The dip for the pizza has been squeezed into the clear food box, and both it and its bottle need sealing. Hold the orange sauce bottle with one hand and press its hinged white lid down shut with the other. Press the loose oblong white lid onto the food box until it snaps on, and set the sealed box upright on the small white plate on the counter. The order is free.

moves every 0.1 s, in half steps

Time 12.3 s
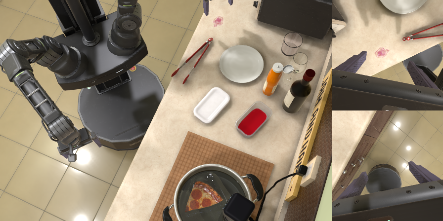C567 R391834351500600500409500458110e340761419 L529835514500600500409500458110e446750514

R498498502 L498498502
L500498494498500496500
L503498480491498491500
L507498463485498485500
L513498451480498477500
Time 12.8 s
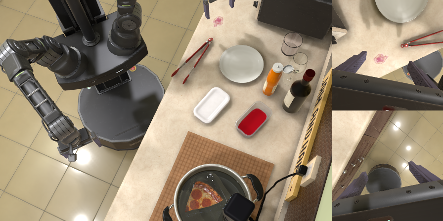C567 R391834351500600500409500458110e340761418 L531835508508599492410504457110e443749515

L514498443478496473500
L514496439476494474500
L514496437474492476500
L516496437474490476500
L516496437474490478500
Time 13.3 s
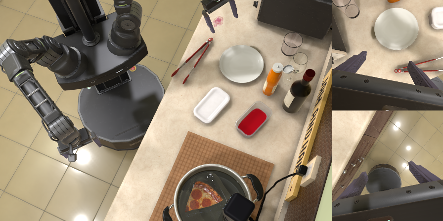C567 R391834351500600500409500458110e340761418 L535834491533590472416514448110e433748516

L513494435472488478500
L513494435472486478500
L516494437475484480500
L516494437475482482500e491502509
L513494435475480484500
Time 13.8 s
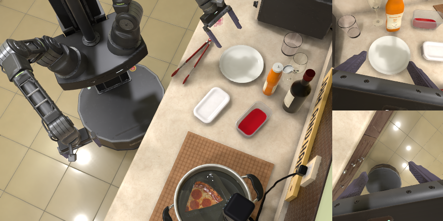C567 R391834351500600500409500458110e340761418 L540833473554573459428514432110e428749520

L513494435475480484500
L516494437475478484500
L516494437477476484500
L514494437479476485500
L516494437479474485500
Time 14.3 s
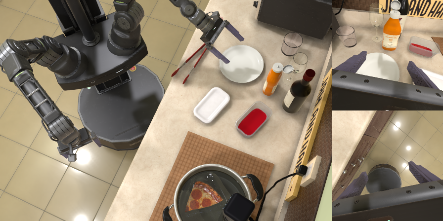C567 R391834351500600500409500458110e340761419 L544832455573555459447507415110e434750523

L518494437481472485500
L532504438483476485500
L552516440483480483500
L566528447487488483500
L571534461493496484500
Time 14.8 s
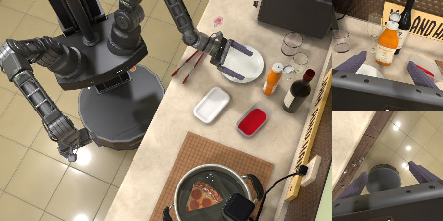C567 R391834351500600500409500458110e340761419 L558837438586539467464500407110e457753512

L560530476495500488500
L543520487495502492500
L526510494
L510502499500500498500
hold
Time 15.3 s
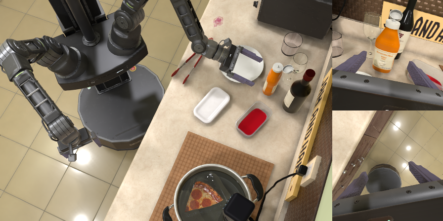C567 R391834351500600500409500458110e340761419 L566842435587534466464500407110e469758504

L498498502
hold
L512500501
L532500496500502500500
L547504491
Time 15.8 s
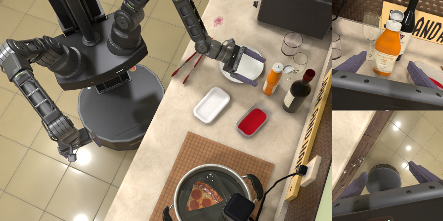C567 R391834351500600500409500458110e340761419 L571842434587534465463500407110e470759503

L557510484500502498500
L559516482
L559518480500502500500
L549516481
L537512485
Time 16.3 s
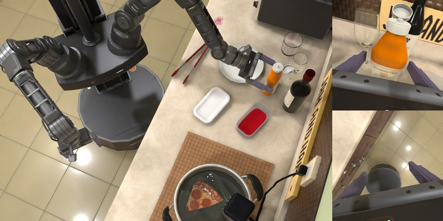C567 R391834351500600500409500458110e340761419 L587847429587534464462500408110e480766497

L521506490
hold
L498498500
hold
L498498502
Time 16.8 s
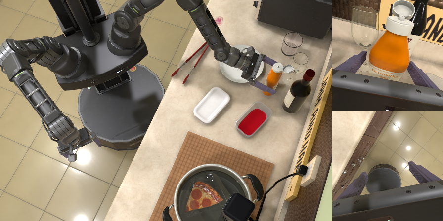C567 R391834351500600500409500458110e340761419 L589848428587534464462500408110e482769495

R498500500
hold
L496494502
hold
hold
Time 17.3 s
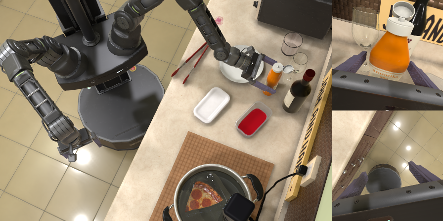C567 R391834351500600500409500458110e340761419 L589848428587534464462500408110e482768495

hold
L498498502500500500492
hold
hold
hold
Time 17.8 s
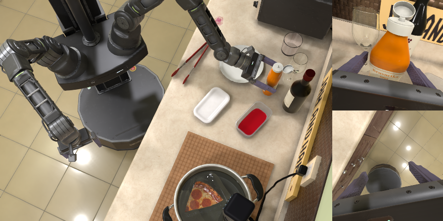C567 R391834351500600500409500458110e340761419 L589848428587534464462500408102e482768495

L498496500500500500492
hold
L498496502500500500492
L496498502
L496498500500500500492
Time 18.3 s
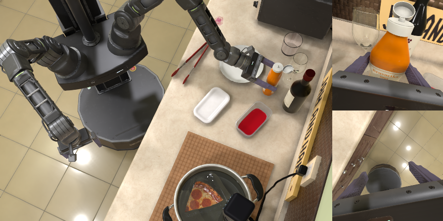C567 R391834351500600500409500458110e340761419 L589848428587535464462500408083e482768495

L498498500
L498498500500500498492
hold
hold
hold
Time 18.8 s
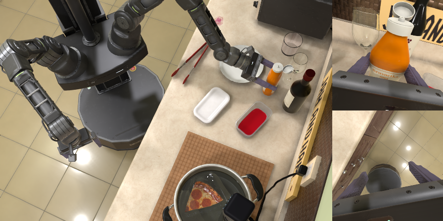C567 R391834351500600500409500458110e340761419 L589847428587534464462500408079e482768495

L498482500
L498466502
L500454502
L496456502
L496470502
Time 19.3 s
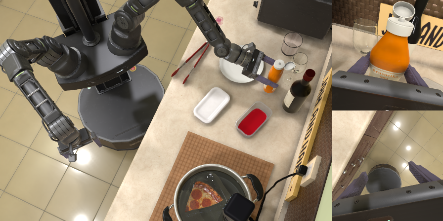C567 R391834351500600500409500458110e340761419 L589840428587534464462500408079e479765497

hold
hold
R513492515498496496496 L480484503
R530482530496492494489 L458474507500504500500
R547472545493488492500 L438470508500514500500
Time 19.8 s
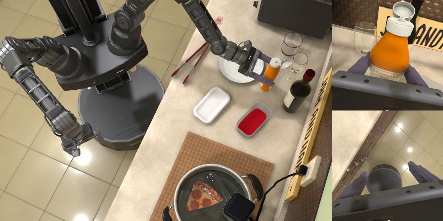C567 R396832355502600498411501454104e339759421 L583837429586534462459500409079e476762499

R562470556493484490482 L428476505500522500500
R572466561493482488500 L424480501500528500500
R575464563491482487492 L422482500500530500500
R573464563491480487500 L422486502500532500500
R573464563493480486492 L420488502500534498500
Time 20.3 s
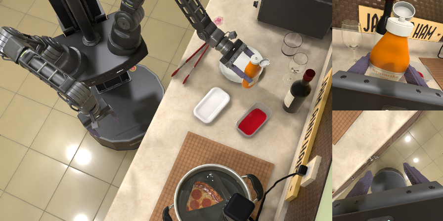C567 R417822372514599492421506439079e339755428 L562833429572534440436500423079e464755509

R575464565493482486500 L422492505500534500500
R575464565491482489492 L422494509500534500500
R573464565491482489500 L423498513500532500500
R575464565493482486492 L421502516500532500500
R575464565493480486500 L421504520500534500500
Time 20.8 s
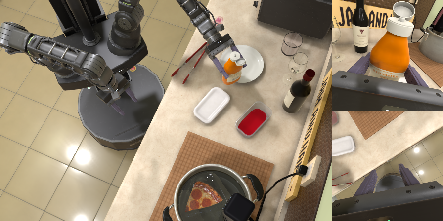C567 R436814388526596488432509427059e342753432 L543833431552534422417500444079e454752515

R573462565491480487491 L423508521500534500500
R573462565491482487500 L423512523500534502500
R575464565493482486492 L424516525500532502500
R575464565491480487500 L428524525500526500500
R575466563491480487492 L435530521500520500500
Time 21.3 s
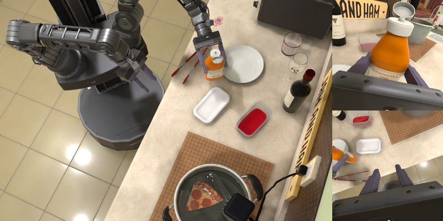C567 R460803408540590486450509414039e350753434 L522838438526534410404500473079e451751517

R577468565493482486500 L453532513500512500500
R579470563491482487491 L470526508
R581474564491480487500 L482514505
R581478562491480487492 L492502503
R583480562491482487500
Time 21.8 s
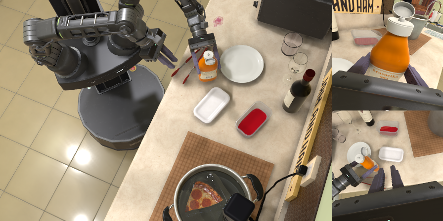C567 R481797424552585488466507406018e363755436 L516843440522534409403500476079e453752517

R583484562491482487492
R584488560491480487500
R584490558493480486497
R578494553493482486500
R571496547493484488495
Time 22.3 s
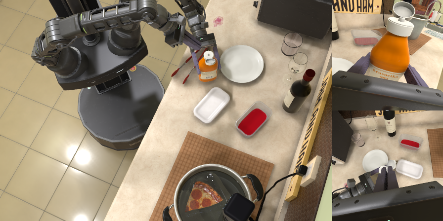C567 R507794441563577492485502401000e380762441 L516844439522534409403500476079e453752517

R555498536493488490500
R536498526495492492500
R515496513
hold
hold
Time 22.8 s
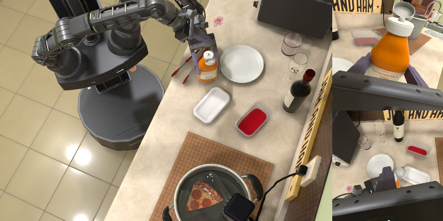C567 R514794445566574494491500400000e388766444 L516843439522534409403500476079e453752517

hold
hold
hold
R492496503
hold
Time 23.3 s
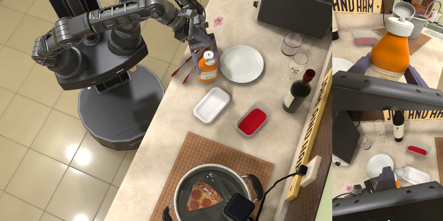C567 R514794446567574494490500400000e387766444 L516844439522534409403500476079e453752517

hold
hold
L498506502
L496516502
L496518502
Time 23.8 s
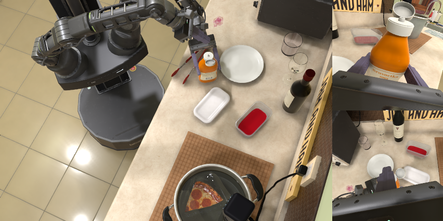C567 R514794446567574494490500400000e387766444 L516846439522534409403500476079e455753516

L496514502
L498504502
R496498500
hold
hold
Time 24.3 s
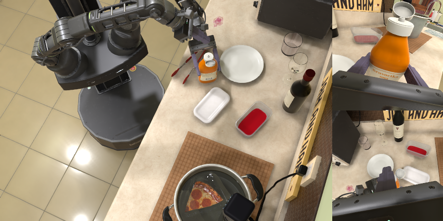C567 R514794446567574494490500400000e387766444 L516847440522534409403500476079e457753516

R503508484500496500500
R508516465500492500500
R509524451500488500500
R510528447500486500500
R512528445500488498500
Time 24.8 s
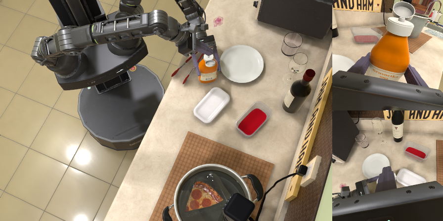C567 R517800434567575500500500400000e389770438 L516847440522534409403500476079e457753516

R512530449500488498500
R509532459500490500500
R504536470500494500500
R501536482
R499536488
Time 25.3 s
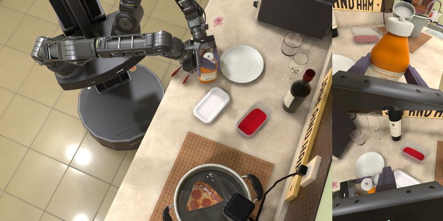C567 R519810425567574504506500400000e391776431 L516847440522534409403500476079e457753516

R498538494500498500500
R498538496
R498536498
R498530496
R496516498
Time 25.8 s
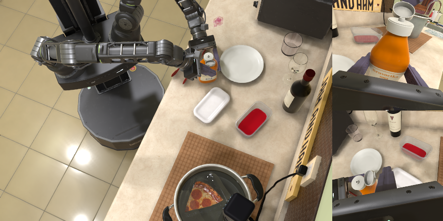C567 R519820424567574505507500400000e390777428 L516847440522534409403500476079e457753516

hold
hold
hold
R495488516e498498502
R494476534e497490508
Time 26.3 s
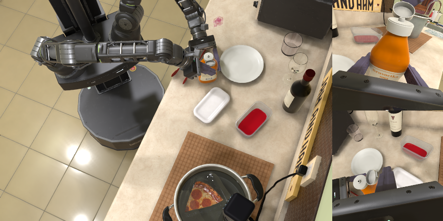C567 R519819426567574505507500400000e389776428 L516847440522534409403500476079e457753516

R493472545e495484516
R491472549
R490480555
R490490559
R492502559
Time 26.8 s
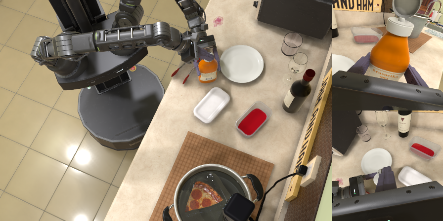C567 R518813438567574504507500400000e388771433 L516847440522534409403500476079e457753516

R493498549
R491504547
R491508541
R494514526
R495520514
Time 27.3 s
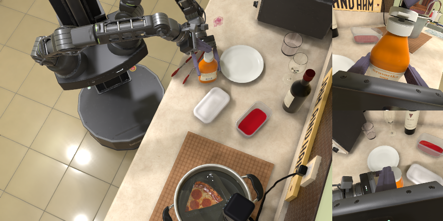C567 R516816449567574504507500400000e387768437 L516847440522534409403500476079e457753516

R496522506
R496522502
R498522502
R498522500
hold
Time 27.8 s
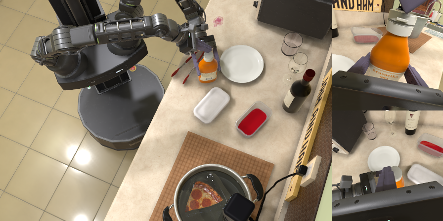C567 R516817450568573504507500400000e386768437 L516847440522534409403500476079e458753516

hold
R498528500
R498532500
R498536500
R498538498
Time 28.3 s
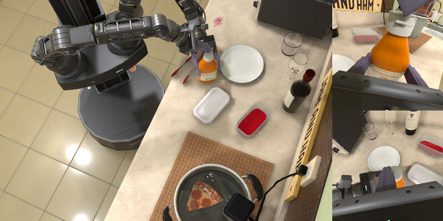C567 R516817450569572505507500400000e386767437 L516847440522534409403500476079e458753516

R498544498
R498548498
hold
hold
R492532497
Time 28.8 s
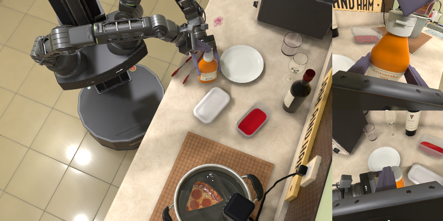C567 R516817450570572505507500400000e385767437 L516847440522534409403500476079e458753516

R484514497
R472488498
R460458499 L500502500
R450434500 L498486500
R438440498 L496470502
